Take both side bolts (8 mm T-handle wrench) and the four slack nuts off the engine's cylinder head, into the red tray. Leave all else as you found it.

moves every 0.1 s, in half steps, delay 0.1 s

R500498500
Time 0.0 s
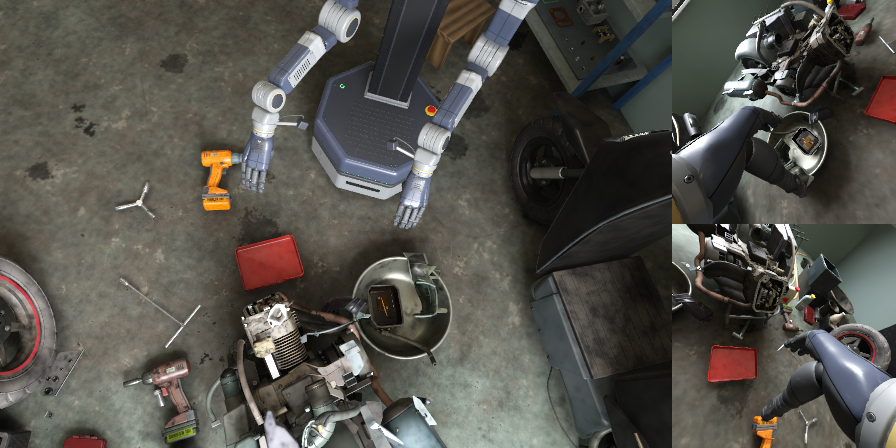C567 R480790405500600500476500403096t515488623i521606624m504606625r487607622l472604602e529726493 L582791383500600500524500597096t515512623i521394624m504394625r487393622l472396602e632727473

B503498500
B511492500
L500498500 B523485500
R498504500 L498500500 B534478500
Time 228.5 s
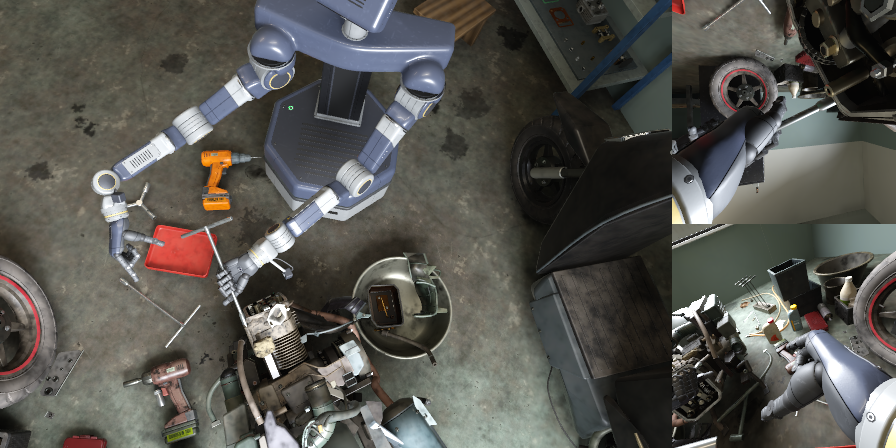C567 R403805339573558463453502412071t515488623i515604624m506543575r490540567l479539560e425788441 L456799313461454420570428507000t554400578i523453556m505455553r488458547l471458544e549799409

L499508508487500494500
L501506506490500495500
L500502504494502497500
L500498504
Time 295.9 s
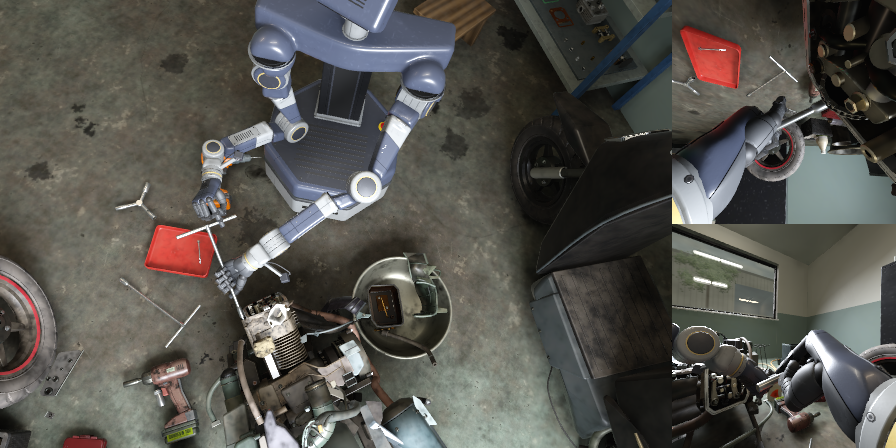C567 R450808371538543418460428443000t521544581i517549625m506544575r490540566l478539560e498824471 L448822319434495425534409476000t554400578i523453556m505455553r488458547l471458544e552779393

R426554496i500499500
R416518475
R422484457
R447450450
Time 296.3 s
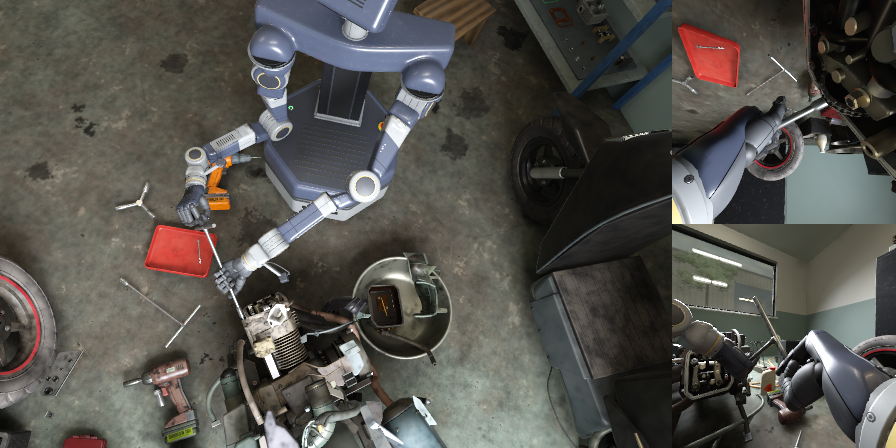C567 R434817369539543419461428443000t521544581i517547624m506544575r490540566l478539560e485825472 L448822318434495425534409476000t554400578i523453556m505455553r488458547l471458544e551779393

R475426451 L504498504
R514416465
R548420483
R572444506
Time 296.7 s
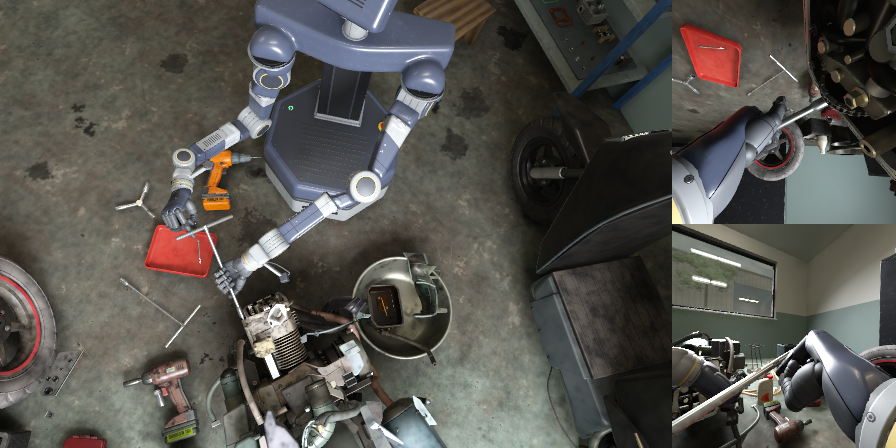C567 R432802360539543419461428443000t521544581i517547624m506544575r490540566l478539560e467823472 L448821319434496425534409475000t554400578i523453556m505455553r488458547l471458544e551779392

R586474528
R578510543
R561542551
R527568549
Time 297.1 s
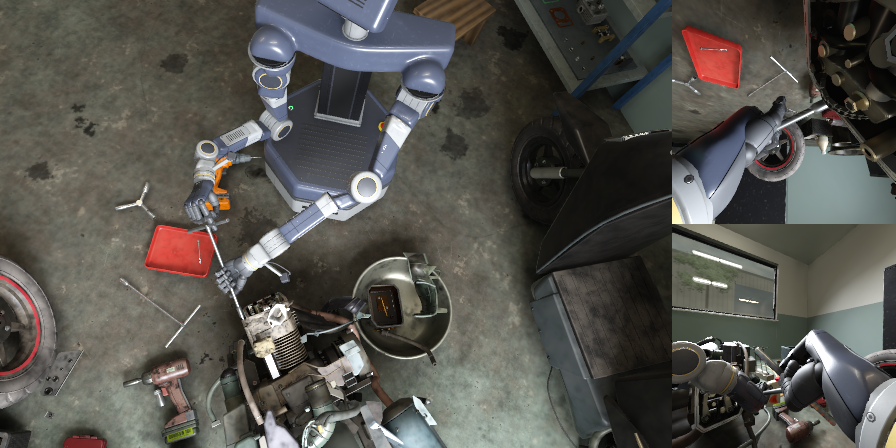C567 R448800366538543418460428443000t521544581i517550625m506544575r490540566l478539560e484825473 L449822319434496425534409475000t554400578i523453556m505455553r488458547l471458544e552779392

R494580540
R457574521i500498499
R430556498
R418524475
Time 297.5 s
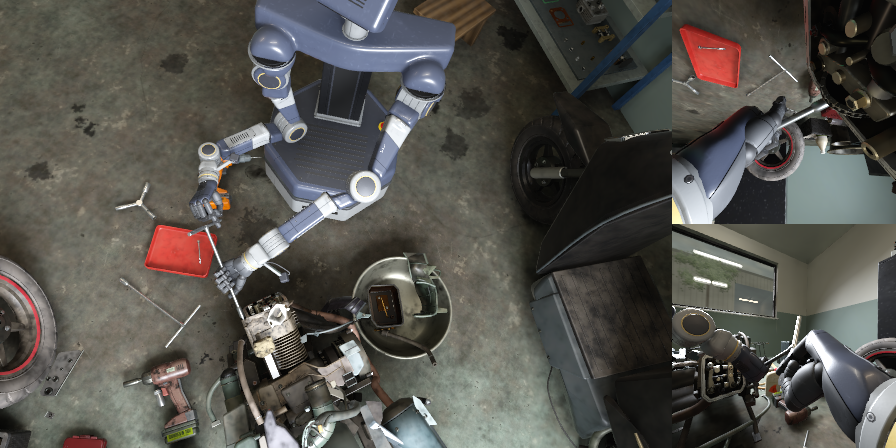C567 R444815372539543418460428443000t521544581i517548624m506544575r490540566l478539560e497824471 L448822319434495425534409476000t554400578i523453556m505455553r488458547l471458544e551779393

R420490459i500502501
R443456451
R471428451i500501500
R510416463i500498499
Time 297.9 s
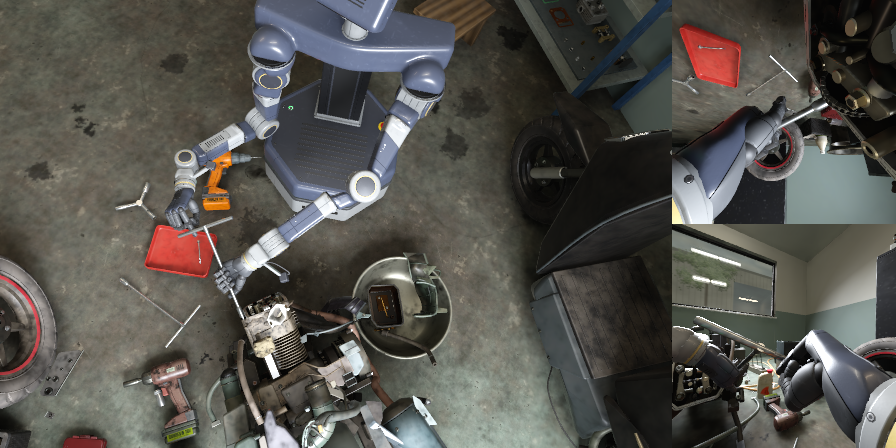C567 R429812363539543419461428443000t521544581i517549625m506544575r490540566l478539560e473824473 L448822319434496425534409476000t554400578i523453556m505455553r488458547l471458544e551779393

R543418479i500498499
R561440497i499502501
R563464513
R552484518i500501500
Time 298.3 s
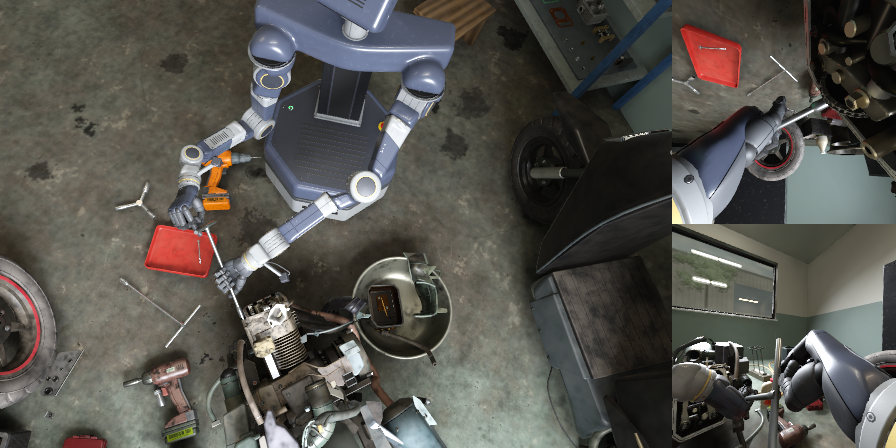C567 R438797360539543419461428443000t521544581i517549625m506544575r490540566l478539560e469824472 L448822319434496425534409475000t554400578i523453556m505455553r488458547l471458544e551779393

R536496516i500497499
R521500512
Ri500500499
Ri500498499
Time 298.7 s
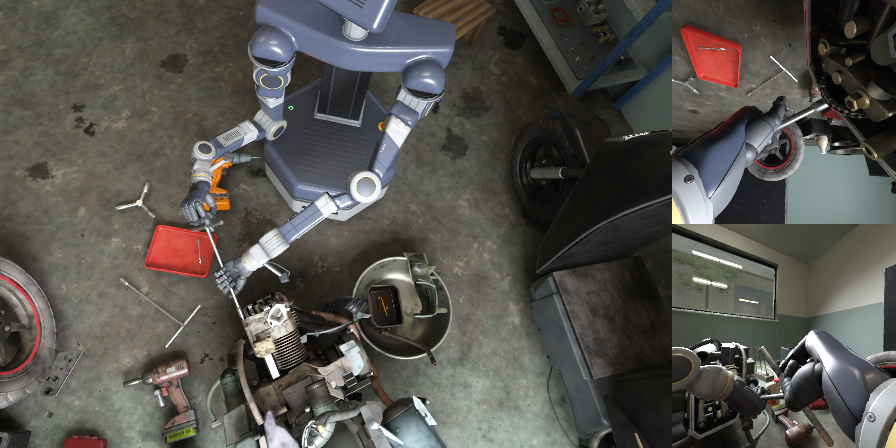C567 R445796363539543419460428443000t521544581i517548625m506544575r490540566l478539560e479825472 L448822319434496425534409476000t554400578i523453556m505455553r488458547l471458544e551779392

Ri500499499
Ri499502500
R496492514i500501500
R487484531i501495498
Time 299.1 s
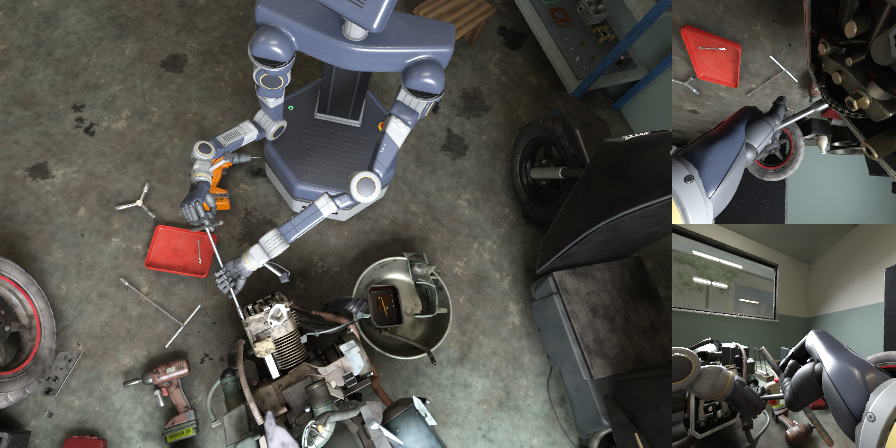C567 R445796363539543419460428443000t521544581i517549624m506544575r490540566l478539560e480825472 L448822319434495425534409476000t554400578i523453556m505455553r488458547l471458544e551779393

R475476548502500500500i501492497
R464472556504498498500i501492497
R456486537509498493500i500500501
R449508506515496488500i499504503
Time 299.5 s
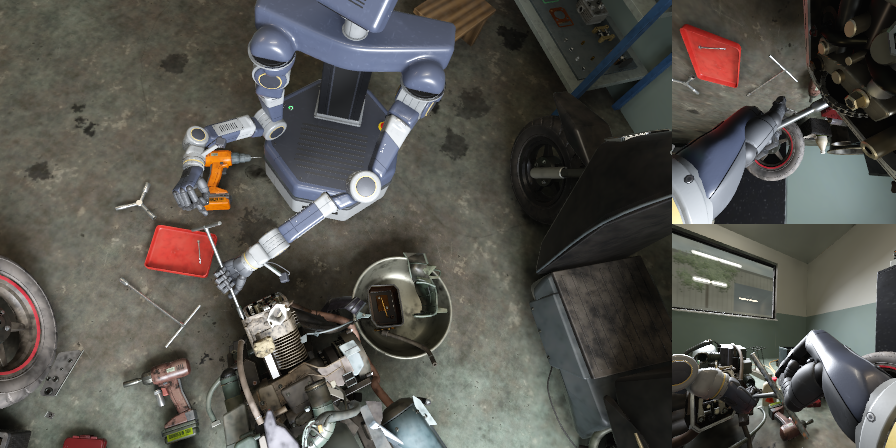C567 R438792373540545420460430441000t521544581i518542622m506544575r490540566l478539560e479825473 L448822319434495425534409476000t554400578i523453556m505455553r488458547l471458544e551779393

R446530480524494485500
R444542464528494481500i500502501e401478503
R442546457528496481500e402470497
R443546455528496481500
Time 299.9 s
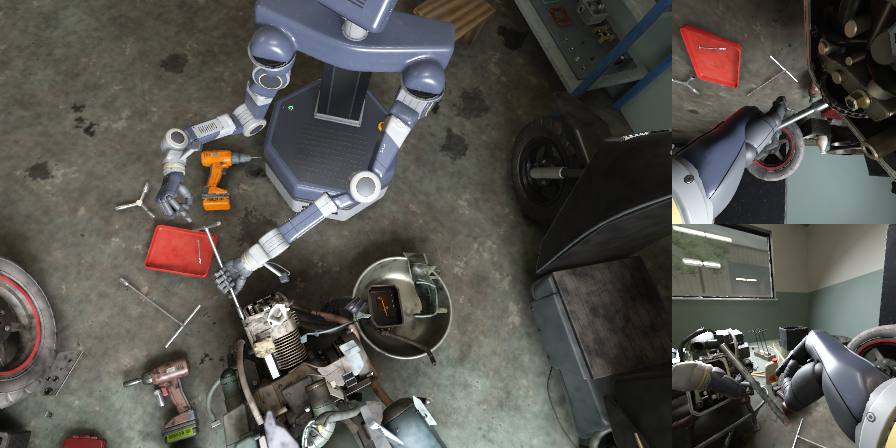C567 R426799368549552431454448428000t521544580i518547624m506544575r490540566l478539560e462822473 L448822319434496425534409476000t554400578i523453556m505455553r488458547l471458544e551779393

R443546455528496481500
R443546455528496481500
R443548455528496481500
R443548455528496481500
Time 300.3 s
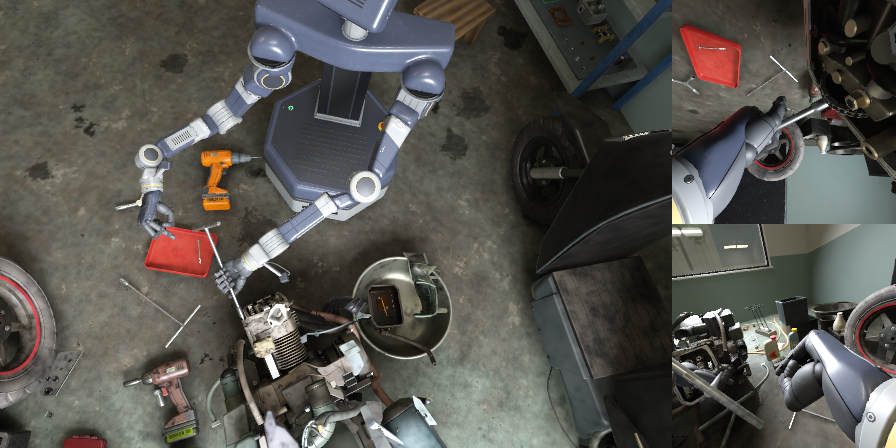C567 R414810359560558445452472417000t521544581i518548624m506544575r490540566l478539560e443813468 L448822319434496425534409476000t554400578i523453556m505455553r488458547l471458544e551779393

R444548458526496483500
R446546460526496483500
R455536467522496486500
R466524476515498490500
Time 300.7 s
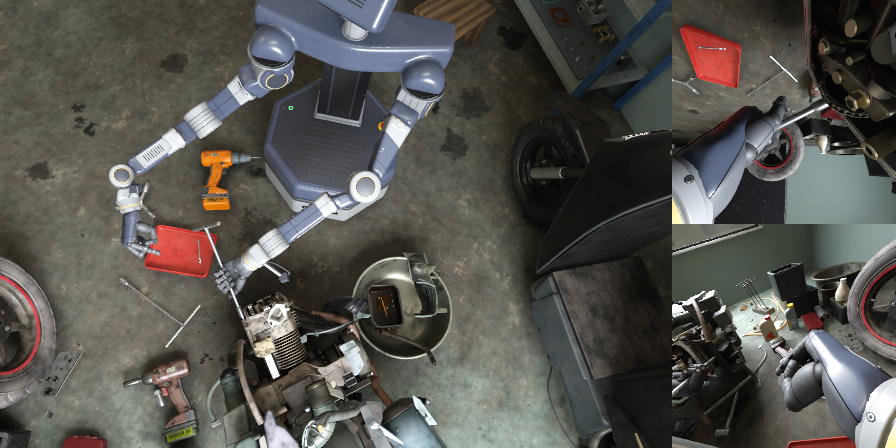C567 R402821350571558459453495412000t521544581i518548624m506544575r490540566l478539560e429800455 L448822319434496425534409476000t554400578i523453556m505455553r488458547l471458544e551779393

R481516488511500495500
hold
R500500500
hold
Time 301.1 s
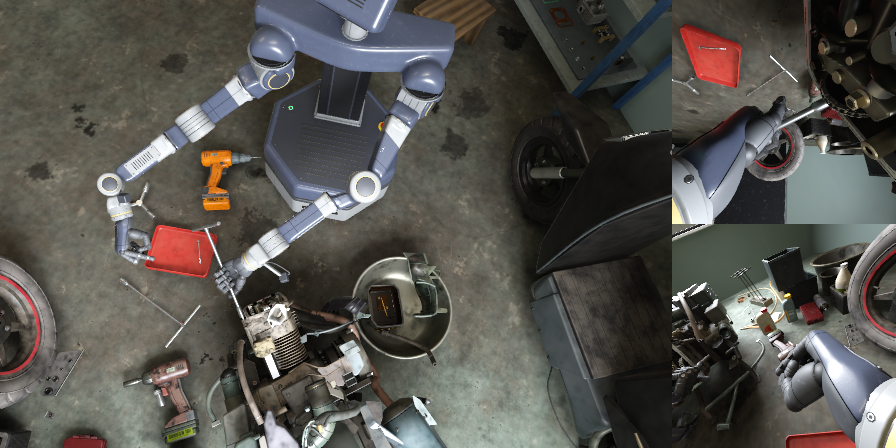C567 R399824348573558463454503411000t521544581i518548624m506544575r490540566l478539560e426792446 L448822319434496425534409476000t554400578i523453556m505455553r488458547l471458544e551779392

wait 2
R500498502t500500503i499504501
Rt499497520i498519504
Rt496478539i497539503
Rt495455538i499548499l501500500
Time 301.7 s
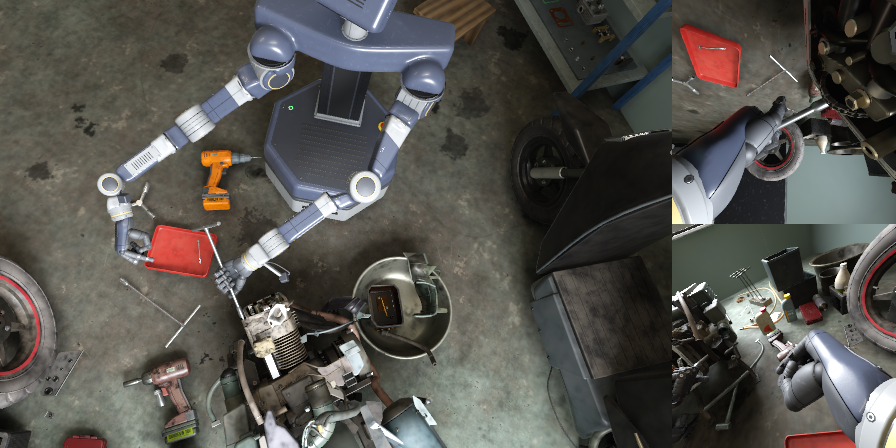C567 R399824348573558463453502412000t521544587i516554626m506544575r490540566l478539560e426792446 L448822319434496425534409476000t554400578i523453556m505455553r488458547l471458544e551779393

Rt496452520i500537495
Rt498465503
hold
hold
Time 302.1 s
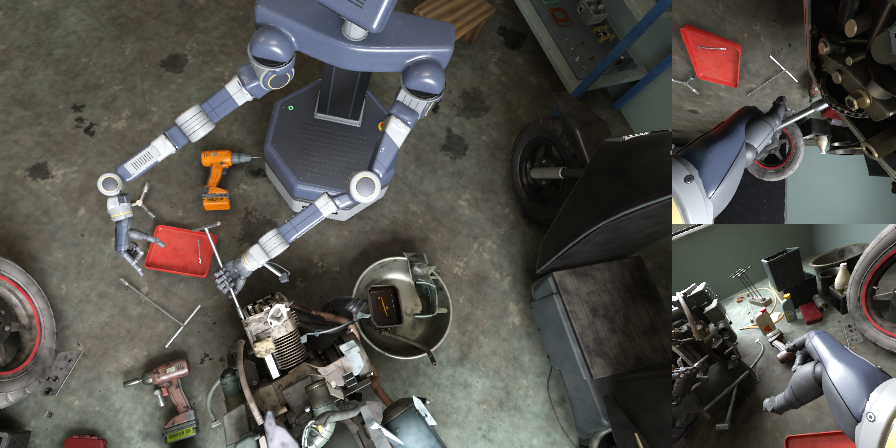C567 R399824348573558463453502412063t516494624i515600625m506544575r490540566l478539560e426792446 L448822319434496425534409476000t554400578i523453556m505455553r488458547l471458544e551779393

hold
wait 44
L502500504496500498500
L501506508490500495500
L501508510489502493500
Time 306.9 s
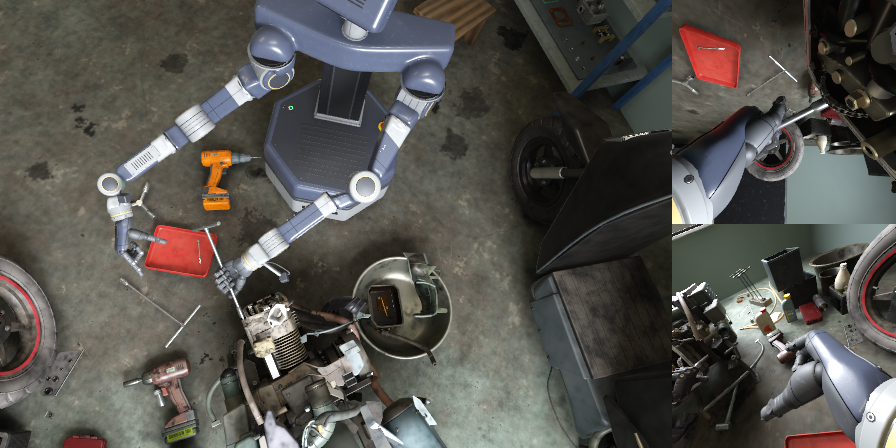C567 R399824348573558463453502412069t515488623i515601625m506544575r490540566l478539560e426792446 L448822319434495425533409477000t554400578i523453556m505455553r488458547l471458544e551779393

L501506508489502493500
L501506508489500495500
L501506508490500495500
L501502506
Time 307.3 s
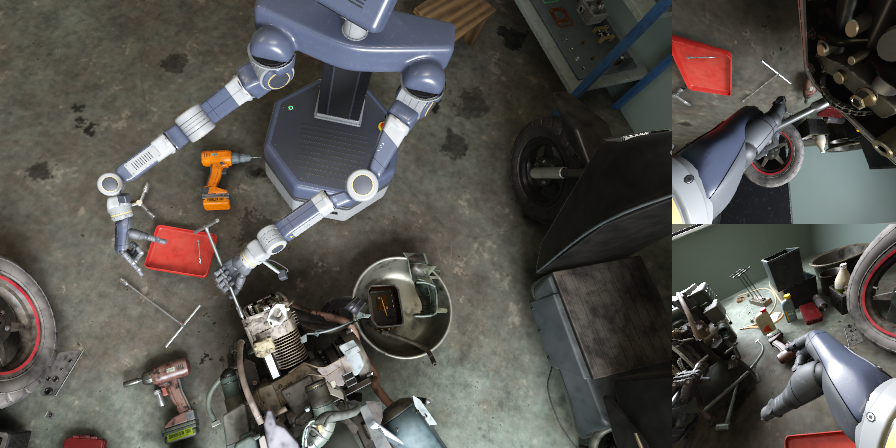C567 R399824348573558463453502412069t515488623i515601625m506544575r490540566l478539560e426792446 L447824320434491426529405486000t554400578i523453556m505455553r488458547l471458544e550779393

L502496504
L501494506500500500500
hold
L501494508
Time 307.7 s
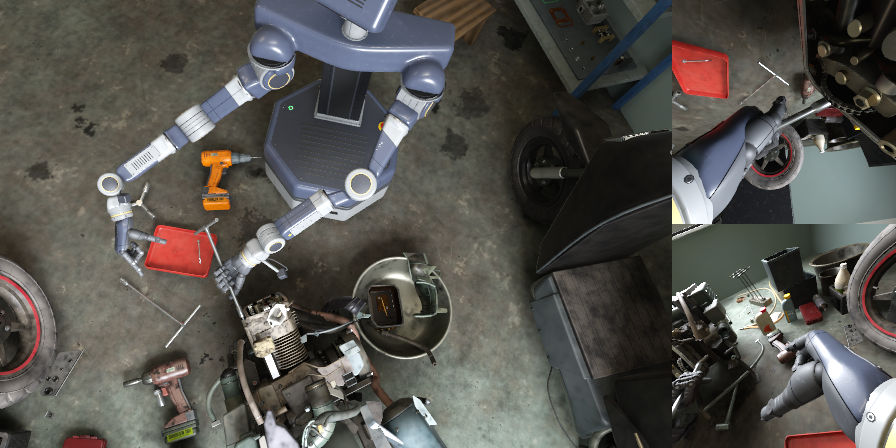C567 R399824348573558463453502412069t515488623i515601625m506544575r490540566l478539560e426792446 L447825321434490426527405489000t554400578i523453556m505455553r488458547l471458544e550779394

hold
hold
hold
hold
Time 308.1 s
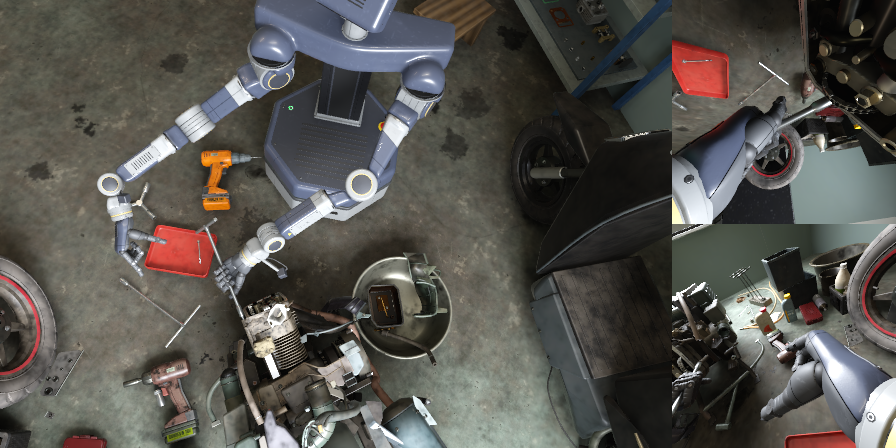C567 R399824348573558463453502412069t515488623i515601625m506544575r490540566l478539560e426792446 L447825321434490426527405489000t554400578i523453556m505455553r488458547l471458544e550779393

hold
hold
L501494506
hold
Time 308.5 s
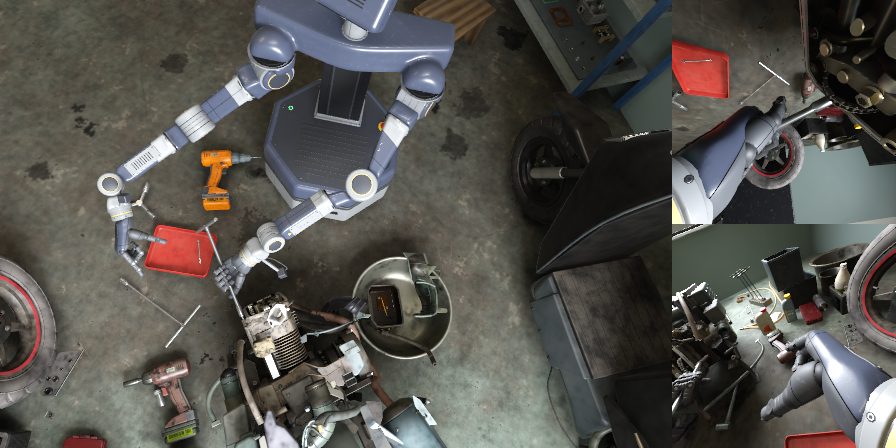C567 R399824348573558463453502412069t515488623i515601625m506544575r490540566l478539560e426792446 L447824321433490426528405489000t554400578i523453556m505455553r488458547l471458544e550779393

hold
hold
hold
hold
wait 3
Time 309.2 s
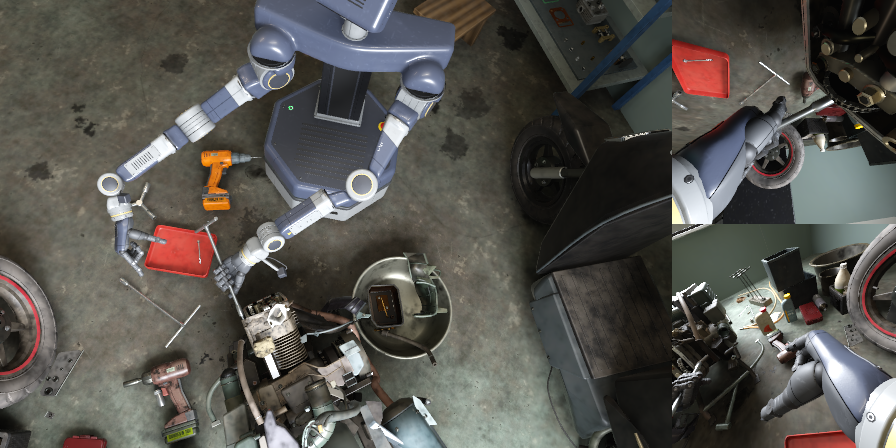C567 R399824348573558463453502412069t515488623i515601625m506544575r490540566l478539560e426792446 L447824322433490426528405489000t554400578i523453556m505455553r488458547l471458544e550779393

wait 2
L504496502
L504496500
L504496500
L504496500
hold
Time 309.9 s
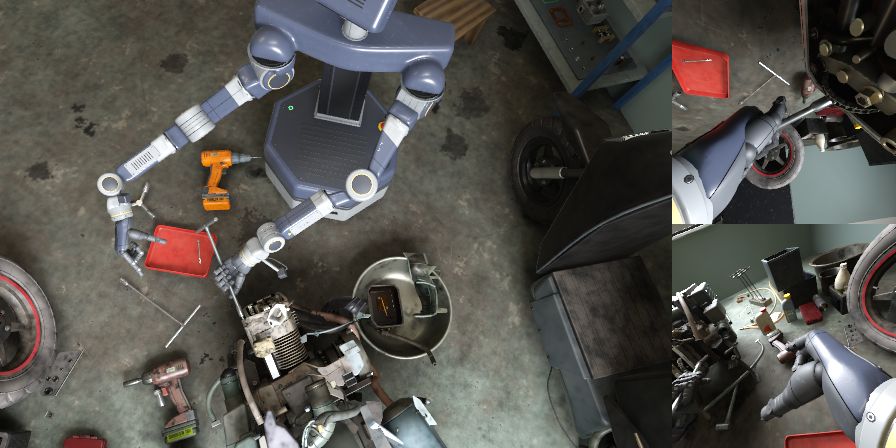C567 R399824348573558463453502412069t515488623i515601625m506544575r490540566l478539560e426792446 L447824321434490426528405489000t554400578i523453556m505455553r488458547l471458544e550779393

hold
L504496502
hold
hold
hold
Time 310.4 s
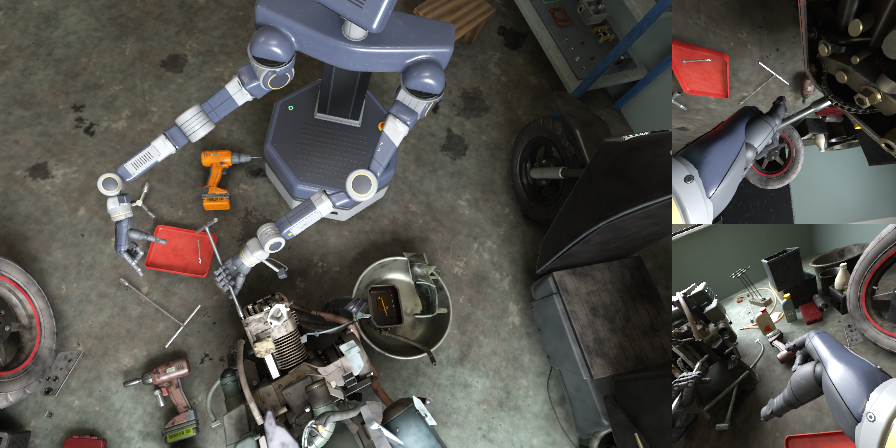C567 R399824348573558463453502412069t515488623i515601625m506544575r490540566l478539560e426792446 L447824321434490426528405488000t554400578i523453556m505455553r488458547l471458544e550779393

hold
hold
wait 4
L504494502
hold
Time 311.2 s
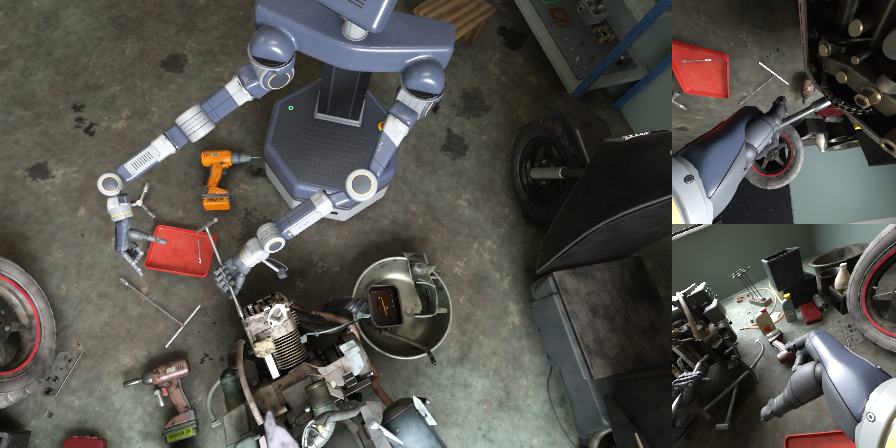C567 R399824348573558463453502412069t515488623i515601625m506544575r490540566l478539560e426792446 L447824321434490426528405488000t554400578i523453556m505455553r488458547l471458544e550779393

L502492502
L502492504
L501494506
L501494508
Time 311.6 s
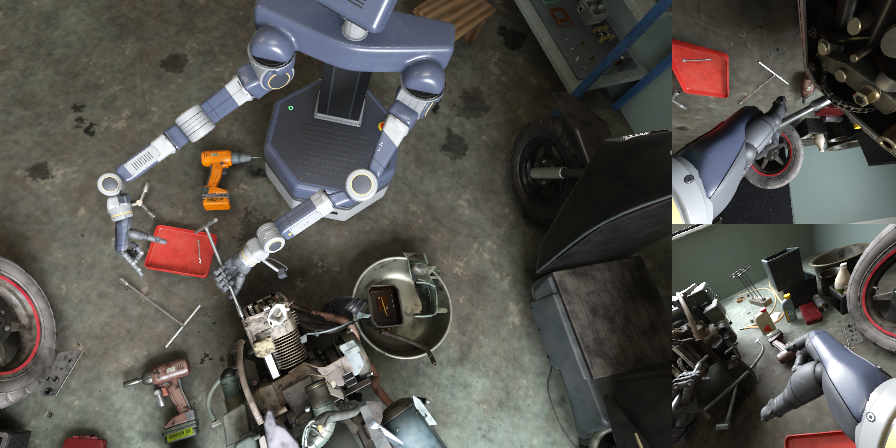C567 R399824348573558463453502412069t515488623i515601625m506544575r490540566l478539560e426792446 L447824321434490426528405488000t554400578i523453557m505455553r488458547l471458544e550779393

hold
hold
hold
hold
